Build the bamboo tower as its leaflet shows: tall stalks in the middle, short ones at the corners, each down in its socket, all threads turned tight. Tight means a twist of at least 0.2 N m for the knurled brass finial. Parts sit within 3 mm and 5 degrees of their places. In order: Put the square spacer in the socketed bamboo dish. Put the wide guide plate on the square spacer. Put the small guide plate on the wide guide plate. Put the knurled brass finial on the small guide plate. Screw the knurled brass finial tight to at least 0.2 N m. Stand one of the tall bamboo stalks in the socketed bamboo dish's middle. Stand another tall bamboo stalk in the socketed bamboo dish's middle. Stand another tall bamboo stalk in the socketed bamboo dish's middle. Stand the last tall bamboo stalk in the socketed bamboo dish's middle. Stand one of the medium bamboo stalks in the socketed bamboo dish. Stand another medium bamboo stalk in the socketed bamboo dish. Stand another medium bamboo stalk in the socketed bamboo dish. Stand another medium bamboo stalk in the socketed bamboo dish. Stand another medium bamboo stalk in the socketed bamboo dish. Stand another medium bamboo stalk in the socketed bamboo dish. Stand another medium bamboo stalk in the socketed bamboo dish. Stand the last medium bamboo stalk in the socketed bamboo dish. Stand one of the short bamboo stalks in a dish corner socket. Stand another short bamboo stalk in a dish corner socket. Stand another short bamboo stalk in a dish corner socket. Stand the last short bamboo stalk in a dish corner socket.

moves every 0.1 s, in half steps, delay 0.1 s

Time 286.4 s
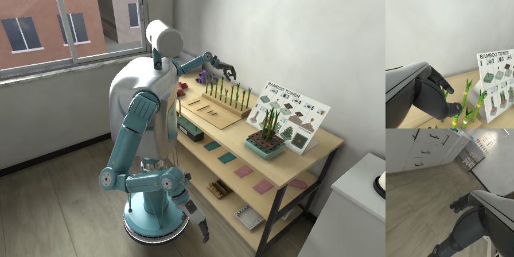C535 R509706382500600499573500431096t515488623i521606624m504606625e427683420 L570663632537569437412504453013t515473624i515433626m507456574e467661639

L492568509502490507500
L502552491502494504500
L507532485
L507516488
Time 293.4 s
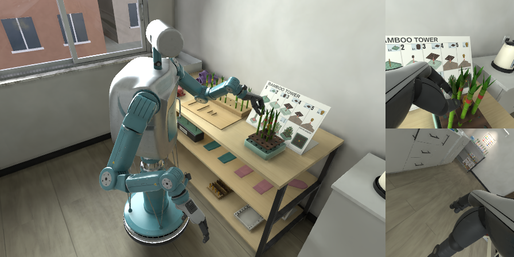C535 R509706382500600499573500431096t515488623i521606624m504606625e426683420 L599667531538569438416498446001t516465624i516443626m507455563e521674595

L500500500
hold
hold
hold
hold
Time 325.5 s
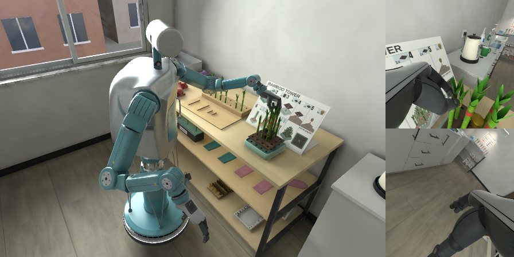C535 R509706382500600499573500431096t515488623i521606624m504606625e426683421 L619669534503570428400500496000t515463624i516442625m507455563e531660599

L500512500
L500512500
L500512500
L500512500
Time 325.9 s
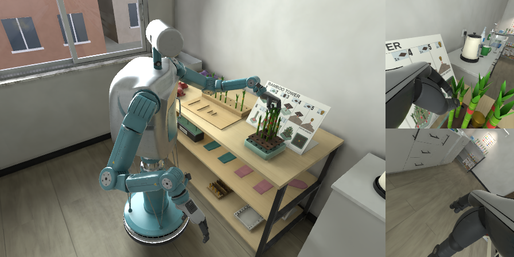C535 R509706382500600499573500431096t515488623i521606624m504606625e426683421 L619671534503570428400500496000t515463624i516442625m507455563e531661599

L500512500
L500510500
L500510500e498500506
L500512500
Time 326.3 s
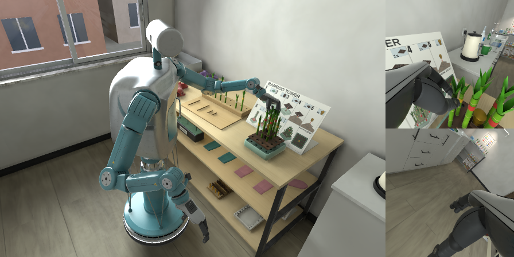C535 R509706382500600499573500431096t515488623i521606624m504606625e426683421 L619674534503570428400500496000t515463624i516442625m507455563e530662598

L502512501
L500512500
L498512499
L499512502
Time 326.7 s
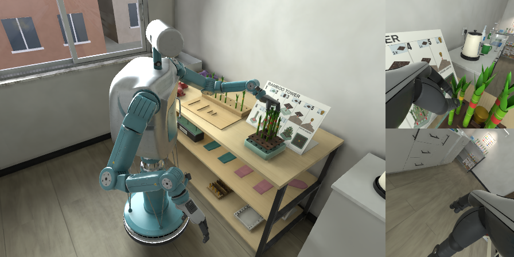C535 R509706382500600499573500431096t515488623i521606624m504606625e426683420 L619676534503570428400500496000t515463624i516442625m507455563e530662599

L499512502
L499512502
L500512500498500499500
L500512500
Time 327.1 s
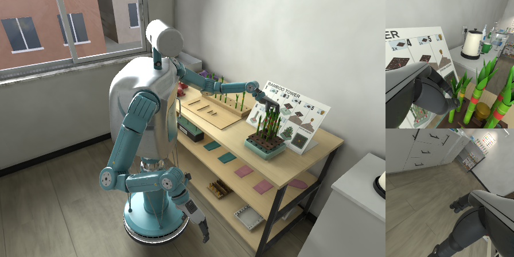C535 R509706382500600499573500431096t515488623i521606624m504606625e426683420 L619679534503570428400500496000t515463624i516442625m507455563e529663599

L500512500
L497512500
hold
hold
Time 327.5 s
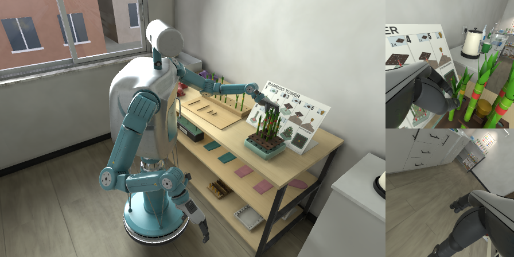C535 R509706382500600499573500431096t515488623i521606624m504606625e426683420 L618681534503569428400500496000t515463624i516442625m507455563e528664599

Lt501491497i501509497
Lt501496499i501504499
Lt500501500i500499500
Lt500501500
Lt500502500i500498500
Lt500502500i500498500
Lt500505500i499495500m500500501
Lt500506500i499494500m500499504
Li499496500m500500505
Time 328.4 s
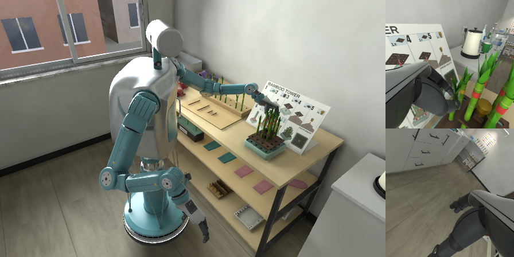C535 R509706382500600499573500431096t515488623i521606624m504606625e427683420 L618681534503569428400500496006t515467624i516438625m507455563e528664599

Lt500503500i500498500m499501508
L502500501
L501494508t500501500m500500502
L499484520m500500502
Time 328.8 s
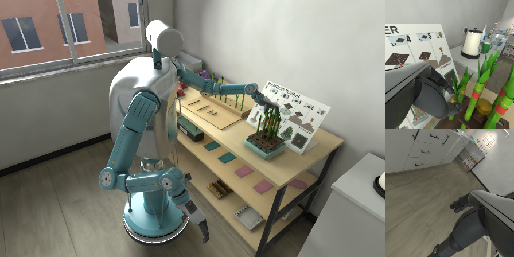C535 R509706382500600499573500431096t515488623i521606624m504606625e426683420 L618681534503569428400500496012t515472624i515434625m506456571e528664599

L498470534500500497500m500500502
L496458549500498497500m500501503
L491444560501496496500m500500502
L484430567498496493500
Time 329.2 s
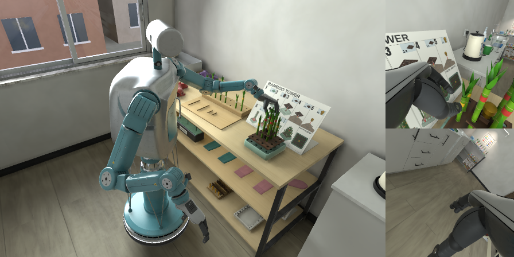C535 R509706382500600499573500431096t515488623i521606624m504606625e426683420 L618675541505569428400502495012t515472624i515434625m506456573e527663604

L477424572498496490500
L472422575499494489500
L469426578499492489500
L465428580496492489500
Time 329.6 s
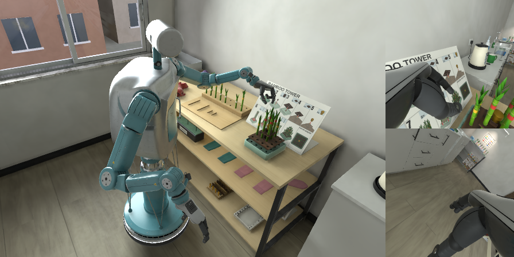C535 R509706382500600499573500431096t515488623i521606624m504606625e426683420 L614660556512568428401508491012t515472624i515434625m506456574e522659616

L462436583498492490500
L461444587496492492500
L459458593497490495500e437464567
L455472598498488499500e427462567
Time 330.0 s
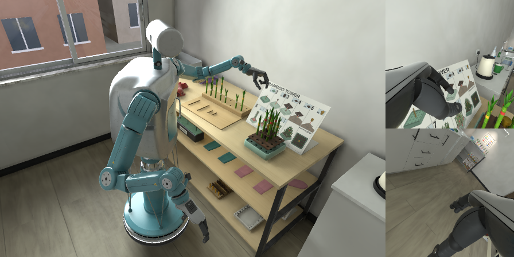C535 R509706382500600500573500431096t515488623i521606624m504606625e426683421 L606646574522565428403516484012t515472624i515434625m506456574e512654629

L454492600497488503500
L454510600498488506500
L457528596501488508500e428488531
L460544592503488513500
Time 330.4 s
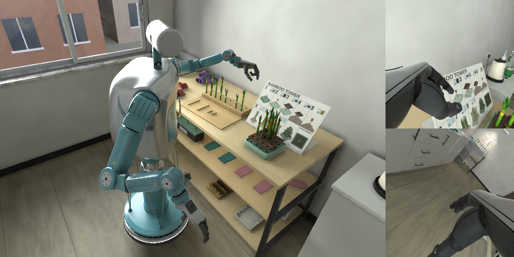C535 R509706382500600500573500431096t515488623i521606624m504606625e426683420 L596643595528564429404515475012t515472624i515434625m506456574e495646642

L465560586501488514500
L468572580501490514500
L474586559501490514500
L484594538503490513500
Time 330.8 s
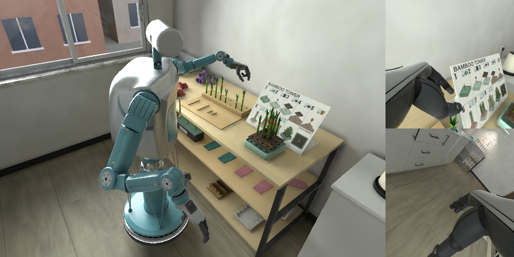C535 R509706382500600499573500431096t515488623i521606624m504606625e426683421 L588655613529568432406507467012t515472624i515434625m506456574e484651643

L493588515502492510500
L501574496502496507500
L506552487
L506532484
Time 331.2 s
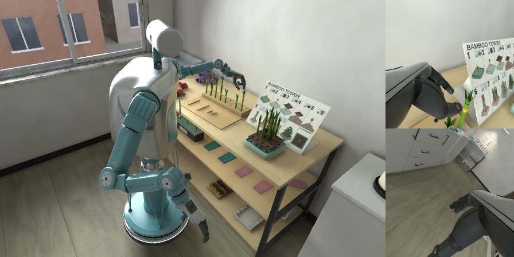C535 R509706382500600499573500431096t515488623i521606624m504606625e426683420 L586672617527570434407501462012t515472624i515434625m506456574e480658640

L505514488500498500500
hold
hold
hold
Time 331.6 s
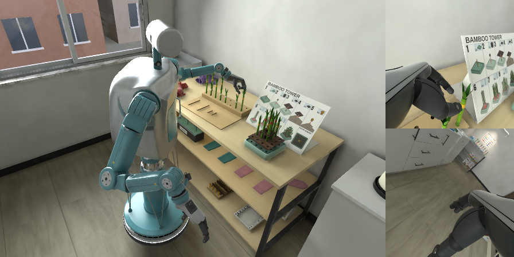C535 R509706382500600499573500431096t515488623i521606624m504606625e427683420 L587677615527570434408500462012t515472624i515434625m506456574e480660639

L506512487
L512524473
L511528471
L509522476
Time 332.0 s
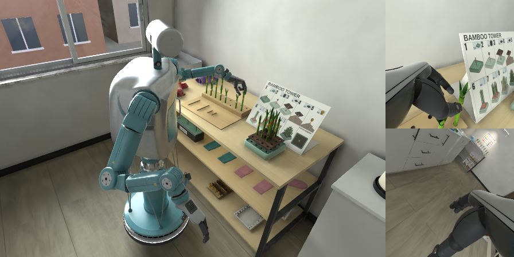C535 R509706382500600499573500431096t515488623i521606624m504606625e426683420 L588679612527570434408500462012t515472624i515434625m506456574e481661638

hold
L501502496
hold
hold
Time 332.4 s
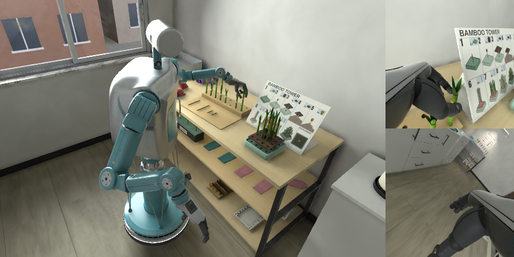C535 R509706382500600499573500431096t515488623i521606624m504606625e426683420 L590682609527570434408500461012t515472624i515434625m506456574e482662637

Lt500497500i500502500
Lt500495500i500505500
Lt500495500
Lt500495500i500505500
Lt500496500i501505500
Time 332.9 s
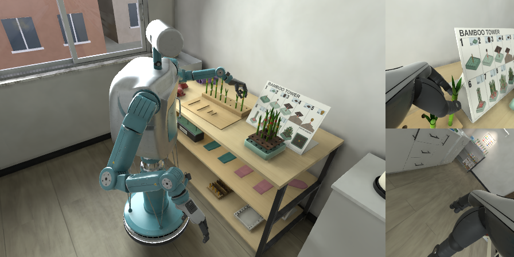C535 R509706382500600499573500431096t515488623i521606624m504606625e426683420 L590682609528570434408500461006t515468624i515438625m506456574e482662637

Lt500496500i501505500
Lt500495500i501505500
Lt500497499i500503499
Lt500493497i500507497m500500498
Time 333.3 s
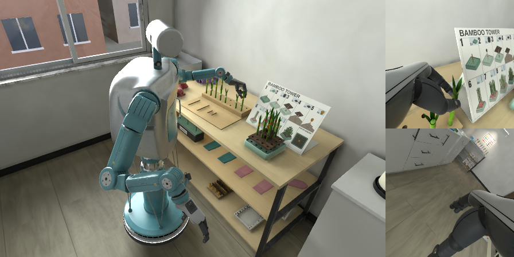C535 R509706382500600499573500431096t515488623i521606624m504606625e427683420 L590682609528570434408500461001t515465625i516441626m506456574e482662637

Lt501490496i502510496m500500497
L500498500t501489496i502510496m500500497
L500486500m500500497
L500468500i501510497m500500497
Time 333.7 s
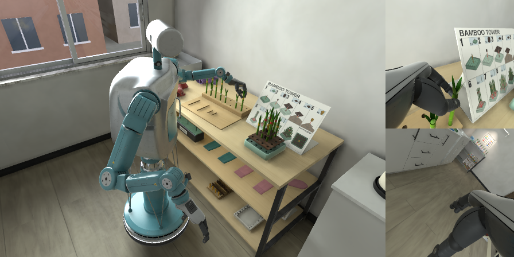C535 R509706382500600499573500431096t515488623i521606624m504606625e426683420 L589682609527570434408500461000t515464624i517442625m506456571e482662637

L501446498m500500497
L504430493500502500500m500500497
L510426466500508500500
L517430436500516500500m500500497
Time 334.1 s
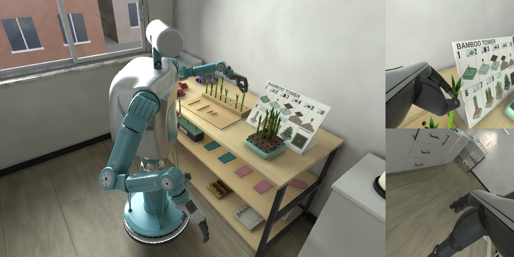C535 R509706382500600499573500431096t515488623i521606624m504606625e427683420 L590670607527570434407500462000t515464624i516442625m506456568e484658639

L526444412500520500500
L529458399499522502500
L531470393500524500500m500500497
L531476391498526499500
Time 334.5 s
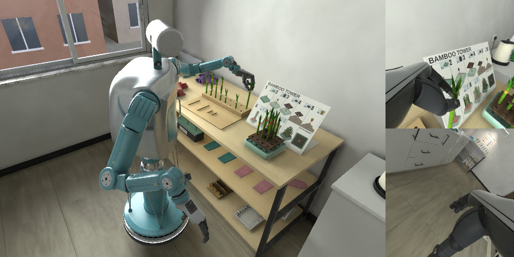C535 R509706382500600499573500431096t515488623i521606624m504606625e427683420 L594660591518571431403500474000t515464624i516442625m507456565e497652638

L531480388498526499500
L531482388498526499500
L531486388498524499500
L529490389498524499500
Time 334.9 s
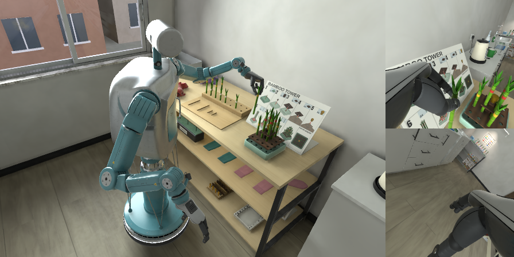C535 R509706382500600499573500431096t515488623i521606624m504606625e427683420 L601655565503570429400500495000t515464624i516442625m507456563e514655626

L525500391500522500500
L523510397500518500500
L515524416498512499500
L506536440498508499500
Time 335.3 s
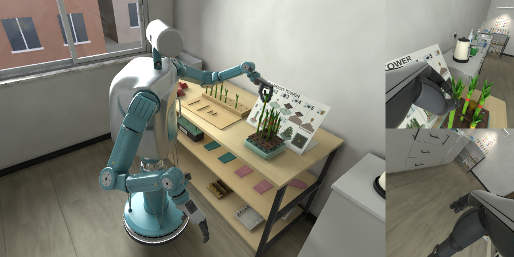C535 R509706381500600499573500431096t515488623i521606624m504606625e427683420 L607656542492570429401499511000t515464624i516442625m507456563e528656611

L499536463
L498528480
L499518492
L500512497
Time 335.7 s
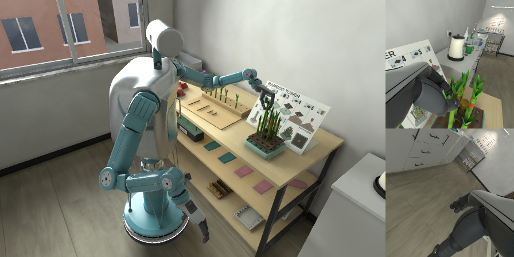C535 R509706382500600499573500431096t515488623i521606624m504606625e427683420 L607662535490570429401500513000t515464624i516442625m507456563e529659605

L500508500
L500506500
L500504500
hold
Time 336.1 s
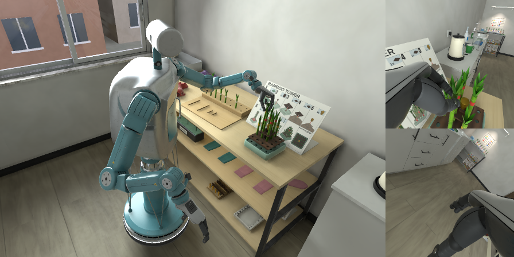C535 R509706382500600499573500431096t515488623i521606624m504606625e426683420 L607664535491570429401500513000t515464624i516442625m507456563e528660605

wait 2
L499502502501500498500
L499506504498500496500
L499510504498500496500
L500508503500500497500
